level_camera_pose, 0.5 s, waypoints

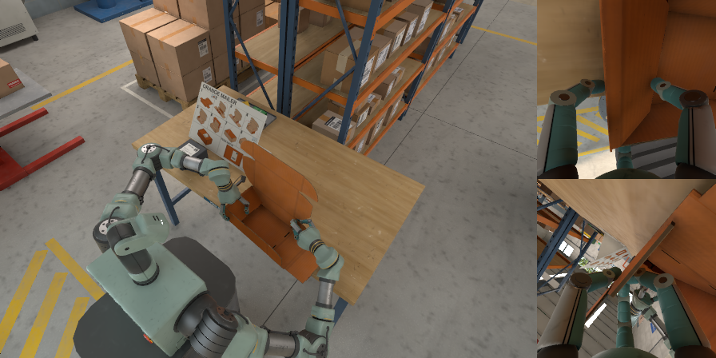R 117 1080 681, -46 30 84, -85 14 -51, 3, tips 0 -17 146, 6 -1 140, -5 -2 139. L -125 1109 757, 21 97 -9, 96 -22 -18, 74, tips 0 47 149, 36 -20 147, -38 -27 149. Base. Camera 1952, 1 76 64, 100 -1 0
R529770420454530584415514449003t500500500i500500500m500500500 L469777439521597491596478482074t500500500i500500500m500500500 B500500500

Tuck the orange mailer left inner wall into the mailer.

Rt500505498i488496492m512498493 L470780439504600498598496481059t500499500i495504500m505502500
